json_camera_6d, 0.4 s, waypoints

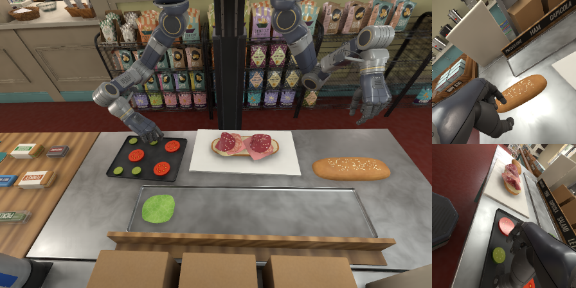R -266 -19 836, 6 67 74, 93 24 -29, 29, tips 16 17 107, 16 77 107, 6 44 75, -10 40 66, -21 39 60. L 469 -91 670, 5 67 74, -4 -74 67, 18, tips 15 -24 124, 15 -69 125, 6 -43 74, -10 -40 66, -21 -39 60. Base. Camera 617, -5 -67 -74
{"right": {"position": [-0.266, -0.019, 0.836], "rotation": [0.371, -0.703, 0.607, 0.927, 0.241, -0.288], "gripper": 0.029, "thumb": [0.016, 0.017, 0.107], "index": [0.016, 0.077, 0.107], "middle": [0.006, 0.044, 0.075], "ring": [-0.010, 0.040, 0.066], "little": [-0.021, 0.039, 0.060]}, "left": {"position": [0.469, -0.091, 0.670], "rotation": [-0.998, 0.061, 0.011, -0.038, -0.741, 0.671], "gripper": 0.018, "thumb": [0.015, -0.024, 0.124], "index": [0.015, -0.069, 0.125], "middle": [0.006, -0.043, 0.074], "ring": [-0.010, -0.040, 0.066], "little": [-0.021, -0.039, 0.060]}, "base": [0.000, 0.000, 0.000]}

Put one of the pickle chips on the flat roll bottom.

{"right": {"position": [-0.265, 0.000, 0.857], "rotation": [0.379, -0.700, 0.604, 0.924, 0.255, -0.284], "gripper": 0.028, "thumb": [0.016, 0.017, 0.106], "index": [0.015, 0.078, 0.108], "middle": [0.006, 0.043, 0.074], "ring": [-0.010, 0.040, 0.066], "little": [-0.021, 0.039, 0.059]}, "left": {"position": [0.470, -0.091, 0.670], "rotation": [-0.998, 0.061, 0.010, -0.038, -0.741, 0.671], "gripper": 0.017, "thumb": [0.015, -0.024, 0.124], "index": [0.015, -0.070, 0.125], "middle": [0.006, -0.043, 0.074], "ring": [-0.010, -0.040, 0.065], "little": [-0.021, -0.039, 0.060]}, "base": [0.000, 0.000, 0.000]}
